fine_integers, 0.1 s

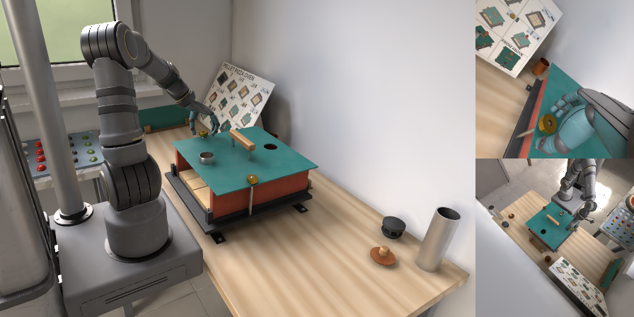R 357 302 166, 0 0 -100, 94 -34 0, 46, tips 13 10 104, 18 68 106, 3 69 106. Base. Camera -42 -590 601, 45 75 -48, 87 -50 4
35711,30226,16636,-25750,-17979,-44,4607,1265,993,10448,1793,6812,10555,330,6908,10559,0,0,0

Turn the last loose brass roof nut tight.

36563,29987,16592,-25750,-17978,-47,4611,1309,972,10441,1788,6827,10554,336,6941,10553,0,18,0
